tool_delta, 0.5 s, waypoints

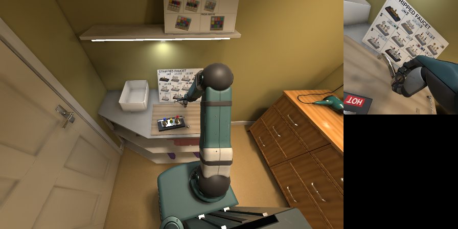R 112 696 657, -7 100 0, 7 1 100, 22, tips 15 27 124, 25 65 126, 6 65 125. Base. Head -12 52. Camera 821, 0 78 62, 100 0 0

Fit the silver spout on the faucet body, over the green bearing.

R607364493504507483485t505530488i496481493m500486494 B500500500
